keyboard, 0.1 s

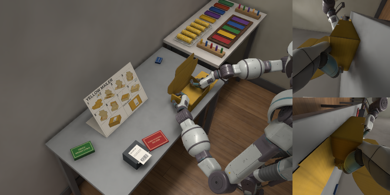R 344 1494 1477, -63 49 60, -64 10 -76, 0, tips 22 48 152, 31 66 155, 6 64 152. L 195 1490 1292, -51 57 65, -58 33 -75, 5, tips 18 -49 150, 30 -70 152, 6 -77 154. Base. Camera 1528, 0 75 66, 100 0 0

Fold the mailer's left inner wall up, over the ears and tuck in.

L> d1 f3 s1 k1 j1 x4 thumb 0 -1 0 index 0 2 0 middle 0 2 0
